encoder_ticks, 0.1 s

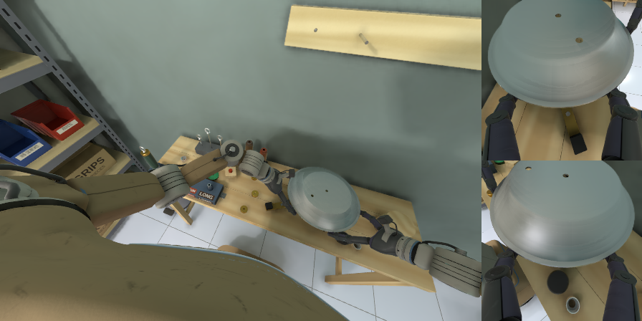R joints 1 54 -23 108 -43 -12 133, 369 -261 107, 44 55 -71, 78 -63 0, 126, tips 0 -74 146, 0 74 147. L joints 35 3 -41 70 -56 -30 115, 414 -62 107, 17 -69 -71, -97 -24 0, 126, tips 0 75 146, 0 -73 146. Torso joints 579. Base. Head 21 53. Camera 86 24 681, 56 22 -80, 35 -94 0
2065,2667,1789,3276,1563,1916,3564,126,0,-74,146,0,74,147,2444,2084,1582,2839,1410,1705,3354,126,0,75,146,0,-73,146,579,0,0,2048,2283,2648

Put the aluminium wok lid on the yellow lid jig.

2066,2662,1787,3282,1563,1907,3568,126,0,-74,146,0,72,147,2441,2090,1586,2849,1403,1705,3359,126,0,75,146,0,-73,147,580,0,0,2048,2282,2647
